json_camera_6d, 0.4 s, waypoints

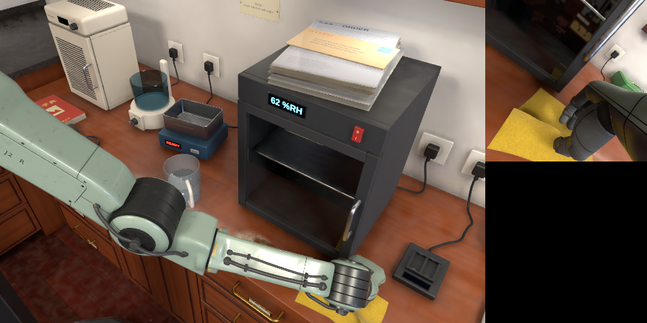R 238 307 851, 1 76 65, 65 -50 57, 26, tips 19 28 149, 27 74 151, 5 73 150, -16 67 146. Camera 805, 0 -76 -65
{"arm": {"position": [0.238, 0.307, 0.851], "rotation": [-0.763, -0.418, 0.492, 0.646, -0.504, 0.574], "gripper": 0.026, "thumb": [0.019, 0.028, 0.149], "index": [0.027, 0.074, 0.151], "middle": [0.005, 0.073, 0.150], "ring": [-0.016, 0.067, 0.146]}}

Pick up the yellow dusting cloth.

{"arm": {"position": [0.237, 0.310, 0.854], "rotation": [-0.764, -0.419, 0.491, 0.645, -0.503, 0.575], "gripper": 0.006, "thumb": [0.019, 0.039, 0.148], "index": [0.027, 0.062, 0.150], "middle": [0.005, 0.066, 0.149], "ring": [-0.016, 0.058, 0.146]}}
